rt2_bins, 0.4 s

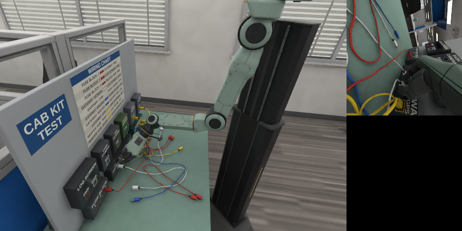R 531 -294 51, 48 -38 -79, 69 72 8, 1, tips 19 42 149, 22 70 151, 8 54 76, -13 52 67. Base. Camera 738 468 816, -47 -70 -53, -84 54 4

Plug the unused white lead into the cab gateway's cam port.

0 130 126 127 129 128 131 255 128 130 127 128 127 127 128 128 128 128 128 128 128 128 128
